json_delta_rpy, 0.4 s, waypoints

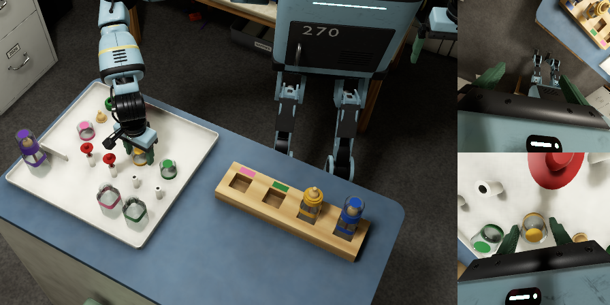R 344 -514 808, 0 -1 -100, -40 -92 1, 62. L 273 207 1197, 0 0 -100, 0 -100 0, 110. Base. Camera 1187 -163 2019, -59 -7 -81, -12 99 0

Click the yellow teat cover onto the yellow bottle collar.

{"right": {"position": {"x": 0.1, "y": -0.2, "z": 0.0}, "grip": 0.37}, "left": {"position": {"x": 0.0, "y": -1.1, "z": -0.4}, "rotation": {"roll": 0.2, "pitch": 0.2, "yaw": 0.1}}, "base": {"forward": 0.1, "left": -0.2, "turn_left": 0.0}}
